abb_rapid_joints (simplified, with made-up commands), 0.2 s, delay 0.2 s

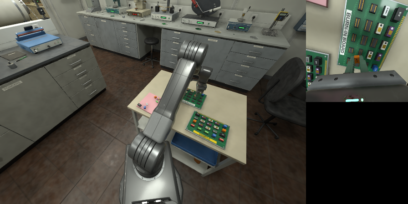R joints 37 62 58 0 60 -108, 536 -437 75, 0 0 -100, 95 -32 0, 15. Torso joints 408. Base. Camera -90 -9 737, 66 -6 -75, -9 -100 0
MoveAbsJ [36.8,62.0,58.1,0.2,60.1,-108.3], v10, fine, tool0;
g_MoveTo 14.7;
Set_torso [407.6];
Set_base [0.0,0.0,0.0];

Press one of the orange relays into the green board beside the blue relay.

MoveAbsJ [40.0,68.2,45.4,-0.1,66.0,-93.6], v300, fine, tool0;
g_MoveTo 0.0;
Set_base [-0.1,-0.1,0.0];
